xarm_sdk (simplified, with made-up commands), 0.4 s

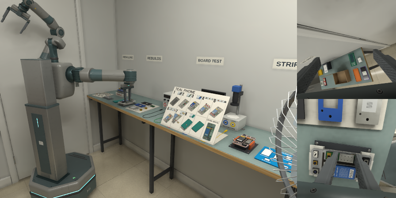R 426 -488 872, 0 0 -100, -89 45 0, 41. L -21 335 1539, -19 64 -75, 64 -49 -59, 128. Base. Camera -1104 -1291 1345, 90 34 -26, 36 -93 0
right.set_servo_cartesian([426.2, -487.8, 872.3, 179.9, 0.1, -117.0])
right.set_gripper_position(269)
left.set_servo_cartesian([-21.5, 334.5, 1539.0, -141.7, -18.3, 38.4])
left.set_gripper_position(850)
base.move(0.0, 0.0, 0.0)

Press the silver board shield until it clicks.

right.set_servo_cartesian([427.8, -484.1, 877.3, 179.9, 0.1, -117.0])
left.set_servo_cartesian([-22.0, 334.9, 1539.1, -141.8, -18.3, 38.4])
base.move(0.0, 0.1, 0.0)
